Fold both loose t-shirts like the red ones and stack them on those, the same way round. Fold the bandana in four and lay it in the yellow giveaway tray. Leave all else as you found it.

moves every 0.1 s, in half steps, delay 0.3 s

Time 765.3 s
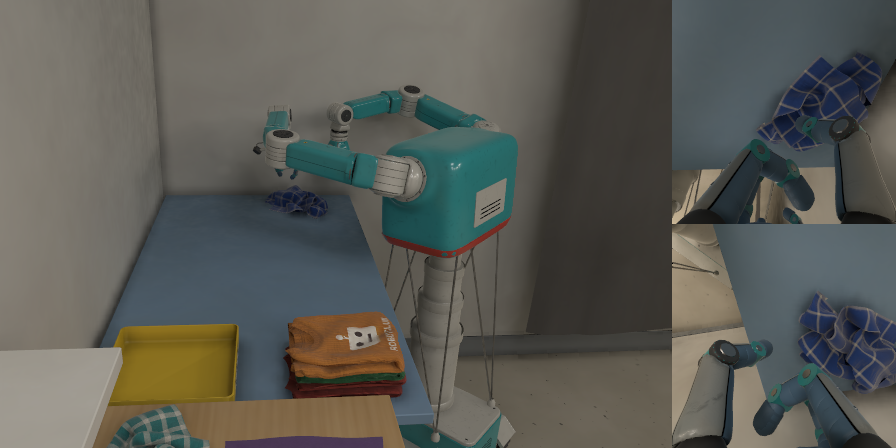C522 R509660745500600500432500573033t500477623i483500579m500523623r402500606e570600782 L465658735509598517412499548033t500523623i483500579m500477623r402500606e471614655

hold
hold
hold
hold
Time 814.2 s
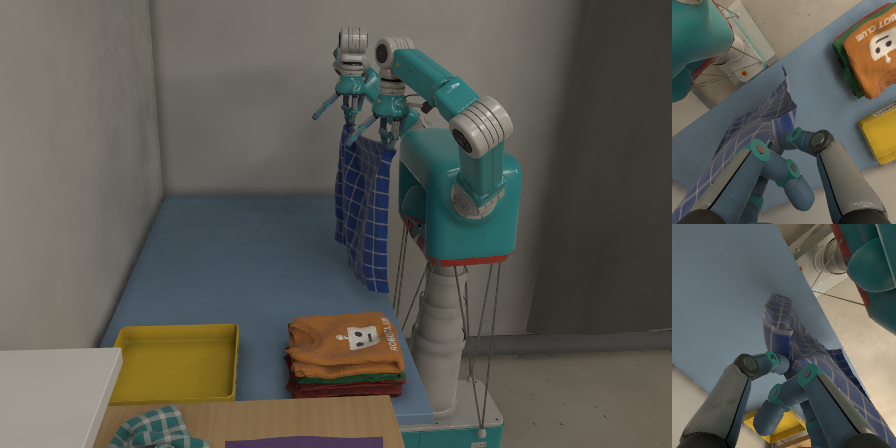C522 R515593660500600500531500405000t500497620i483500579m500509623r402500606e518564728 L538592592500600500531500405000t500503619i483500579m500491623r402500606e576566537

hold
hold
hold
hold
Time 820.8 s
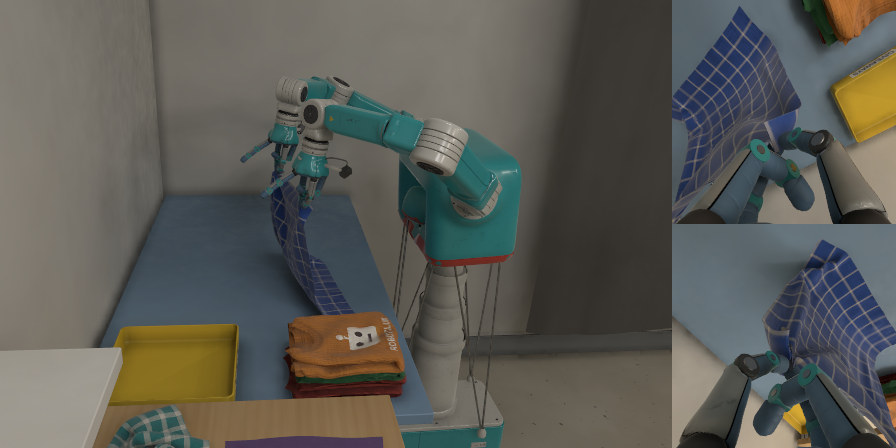C522 R471622645485599495531500405000t500497620i483500579m500509623r402500606e506582714 L493621577485599495531500405000t500503619i483500579m500491623r402500606e559575537

R535466512502500495500 L534466510502500495500
R524476508 L524476508
R512488504501500497500
hold
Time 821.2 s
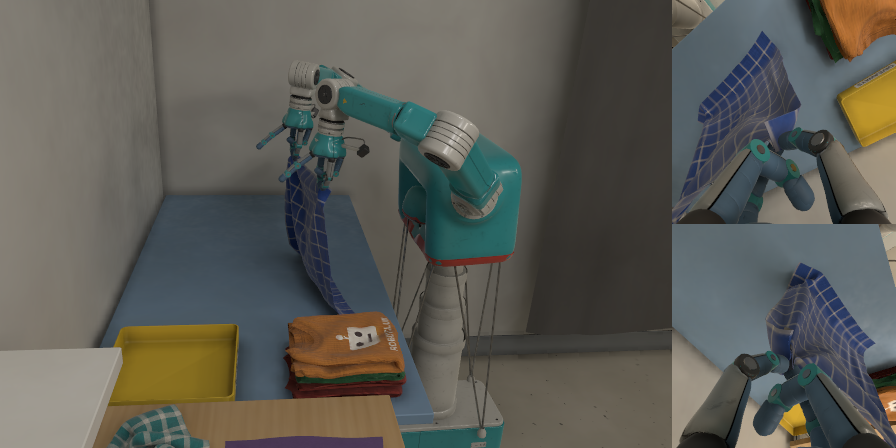C522 R480613648490599497531500405000t500497620i483500579m500509623r402500606e509577717 L503612580490599497531500405000t500503619i483500579m500491623r402500606e563572537

hold
hold
hold
hold
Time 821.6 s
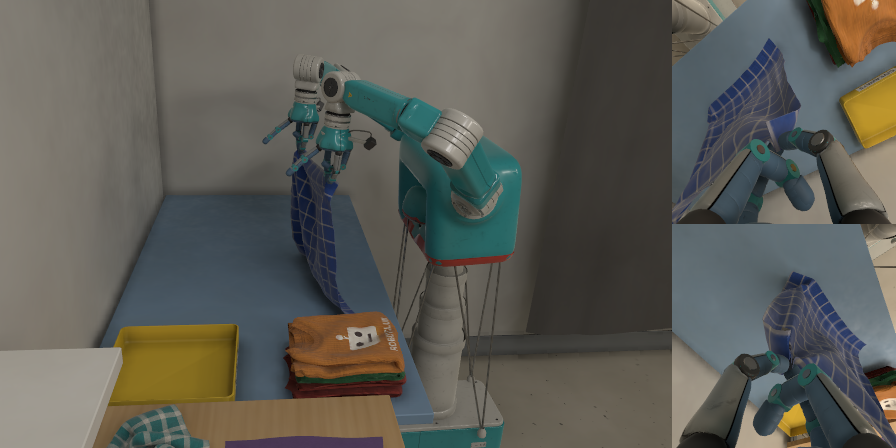C522 R482611649492600498531500405000t500497620i483500579m500509623r402500606e509576717 L505610581491600497531500405000t500503619i483500579m500491623r402500606e563572537

hold
hold
hold
hold
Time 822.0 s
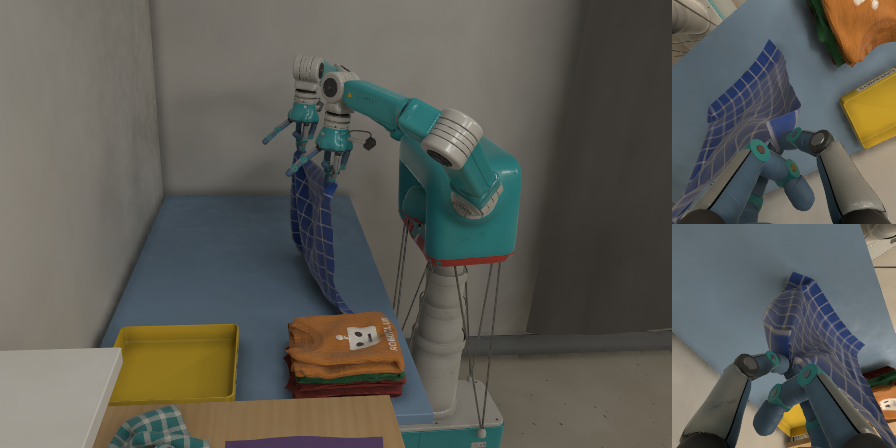C522 R482611649492600498531500405000t500497620i483500579m500509623r402500606e509576717 L504610581491600497531500405000t500503619i483500579m500491623r402500606e563572537

hold
hold
hold
hold
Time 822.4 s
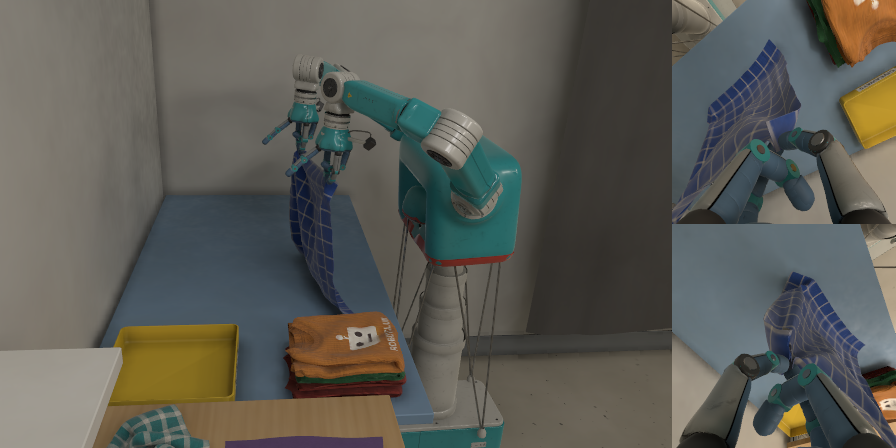C522 R482611649492600498531500405000t500497620i483500579m500509623r402500606e509576717 L504610581491600497531500405000t500503619i483500579m500491623r402500606e563572537

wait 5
R500496500
R491496493499508503500 L493496494
R482496486495518504500 L482496486499500503500
R471494481493528505500 L470498479498500505500
R463494478494534507500 L463498478498500507500
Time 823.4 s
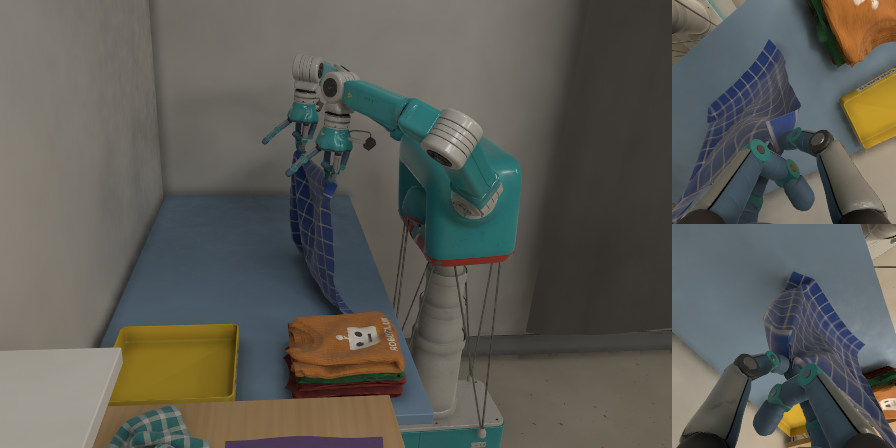C522 R481611649491600498529500404000t500497620i483500579m500509623r402500606e509577716 L504610580491600497531500405000t500503619i483500579m500491623r402500606e563572537

R463494476494534507500 L463496476498500507500
R465494475493534505500 L465496475497500508500e490498508
R469494480493530505500 L469496480
R475494486495522504500 L475496486498500505500
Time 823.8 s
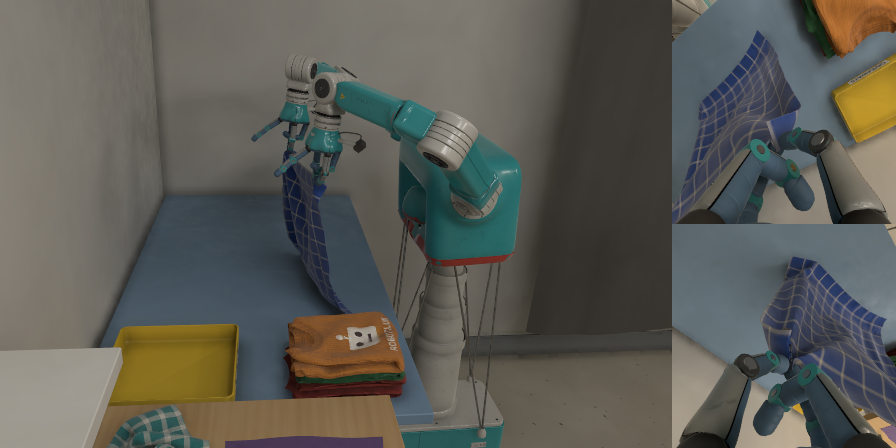C522 R474610644486599496506496400000t500497620i483500579m500509623r402500606e510577709 L496610575487599496531500405000t500503619i483500579m500491623r402500606e561573538

R486494492496512501500 L488498492
R497496497498504501500
hold
L503496501
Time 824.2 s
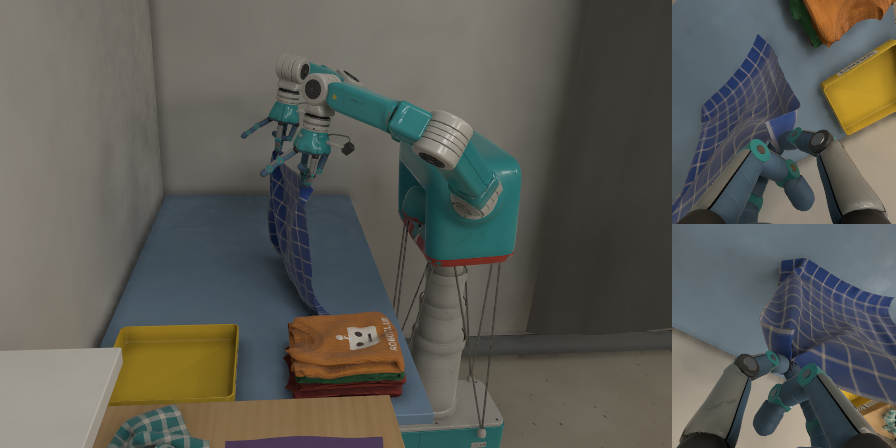C522 R468610640484599495489493401000t500497620i483500579m500509623r402500606e512579703 L490610572484599495531500405000t500503619i483500579m500491623r402500606e559573539

hold
hold
hold
hold
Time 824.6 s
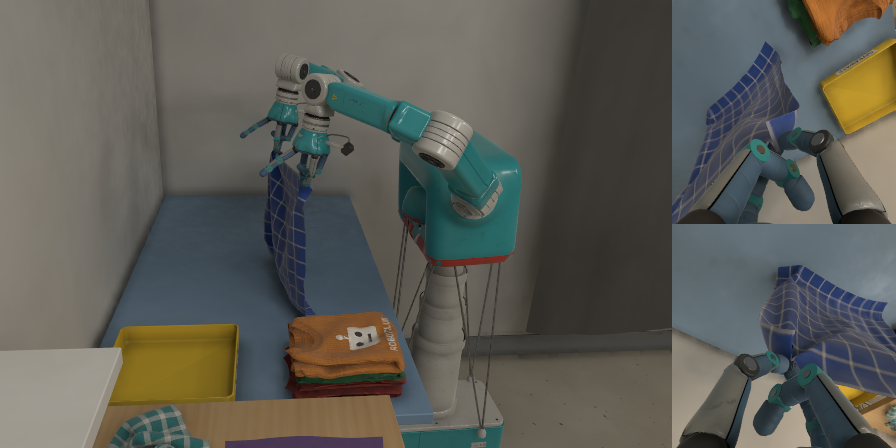C522 R468610640483598494489492401000t500497620i483500579m500509623r402500606e512579703 L490610572484599495531500405000t500503619i483500579m500491623r402500606e559573539

hold
hold
hold
hold
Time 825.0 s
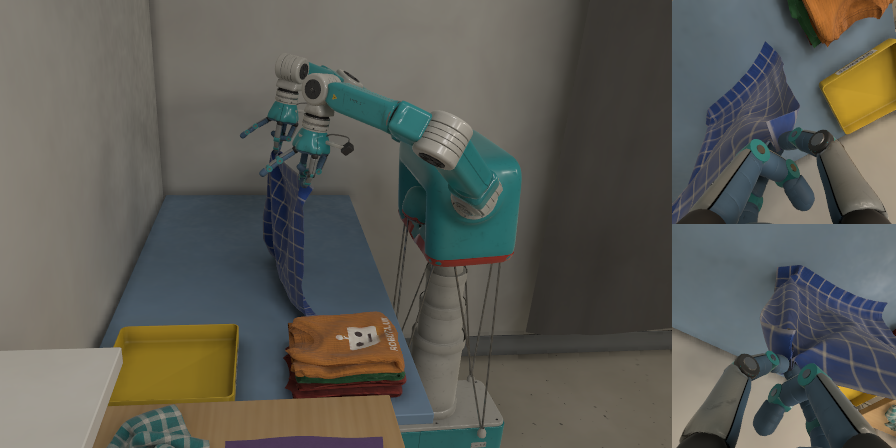C522 R468610640483598494489492401000t500497620i483500579m500509623r402500606e512579703 L490610572484599495531500405000t500503619i483500579m500491623r402500606e559573539

hold
hold
hold
hold
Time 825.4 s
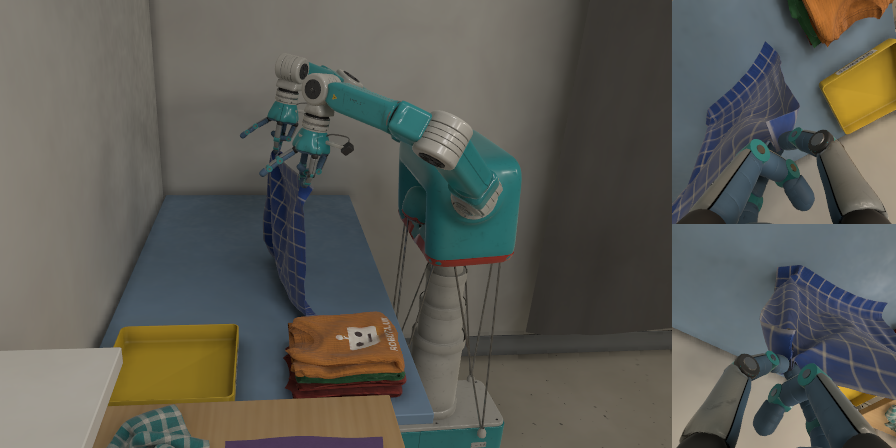C522 R468610641483598494489492401000t500497620i483500579m500509623r402500606e512579703 L490610572484599495531500405000t500503619i483500579m500491623r402500606e559573539

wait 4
R510486503501508497500 L510482503501500497500
R517474504500516494500 L519466505502500493500
R524464506499520492500 L527456509503500492500
R530462510501522491500 L533454513503500490500
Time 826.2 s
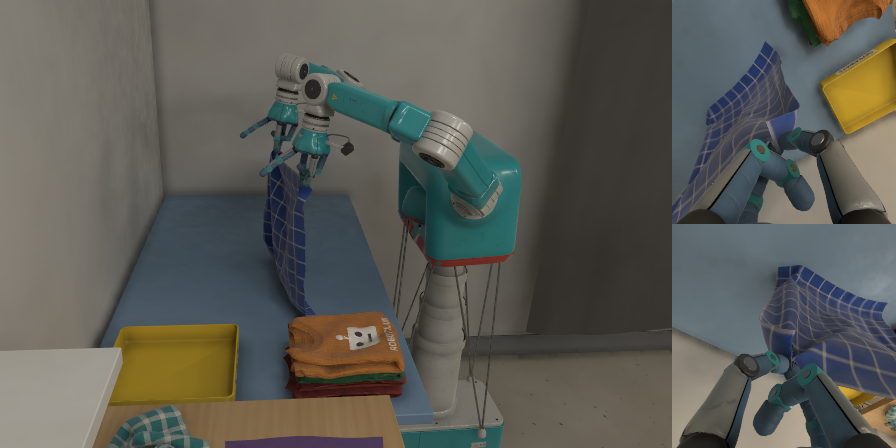C522 R468610641483598494489492401000t500497620i483500579m500509623r402500606e512579703 L490610572484599495531500405000t500503619i483500579m500491623r402500606e559573539

R537462511501524491500e515476501 L542456514503500490500
R544464513501524491500e515474511 L547462516503500490500
R551472516501522491500e507476523 L554472518503500492500
R557480521501520491500 L559480518502500493500
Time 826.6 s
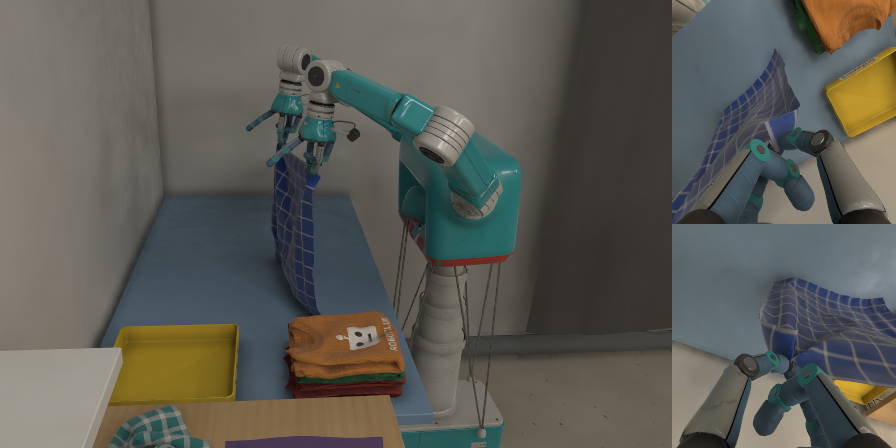C522 R473603642489599497473494404000t500497620i483500579m500509622r402500606e515575702 L496601574491600497531500405000t500503619i483500579m500491623r402500606e560570541

R562484521501518491500 L561486519502500493500
R566486521502516493500 L563488523502500493500e529492491
R566488521502514495500 L562490521502500495500e531492492
R564490522500512496500 L559492518503500497500
